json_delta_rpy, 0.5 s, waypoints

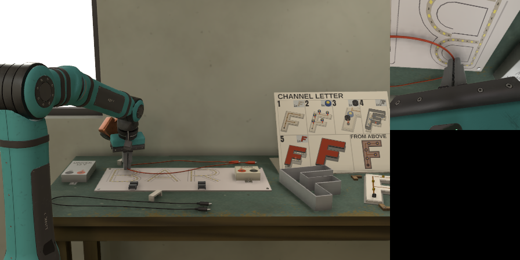R 629 -154 22, 24 9 -97, -33 94 0, 2. Camera -915 -343 533, 97 -3 -24, -3 -100 0

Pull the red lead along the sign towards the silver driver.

{"arm": {"position": {"x": -0.9, "y": 4.8, "z": -4.9}, "rotation": {"roll": 0.1, "pitch": -0.1, "yaw": 0.6}, "grip": 0.00}}
